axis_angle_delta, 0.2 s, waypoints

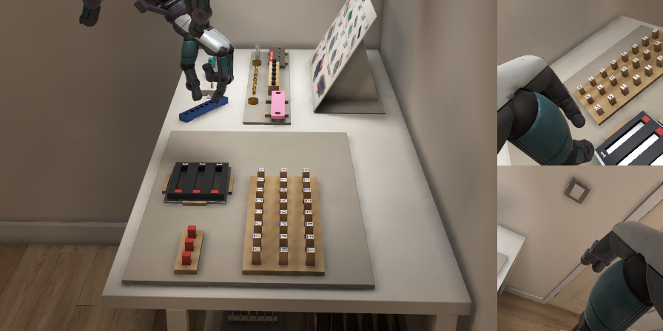R 669 -182 523, 0 0 -100, 100 0 0, 119, tips 21 -14 152, 30 130 154, 6 130 155. L 591 382 199, -1 -14 -99, -100 9 0, 9, tips 21 -37 153, 24 -79 155, 9 -54 93. Camera 984 -1036 768, -19 87 -45, 98 21 -1

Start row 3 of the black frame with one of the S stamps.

right position: 0.0 0.0 -0.1; index: 0.0 0.0 0.0; middle: 0.0 0.0 0.0
left position: 0.4 -0.7 0.0; rotation: 0.57 -0.04 -0.82 1.1; gripper: 1.0; thumb: 0.0 0.0 0.0; index: 0.0 0.0 0.0; middle: 0.0 0.0 0.0
